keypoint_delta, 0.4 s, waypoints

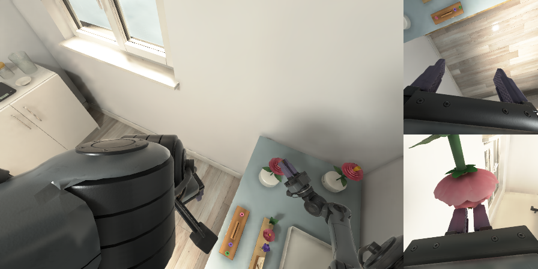R 372 751 346, -51 -19 84, -85 0 -52, 15. L -56 393 81, 0 100 0, -85 0 -53, 94. Base. Camera 1757, 0 83 56, 100 0 0

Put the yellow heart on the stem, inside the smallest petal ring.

R500511498494504497505504505 L500500500499501499499501499 B500500500
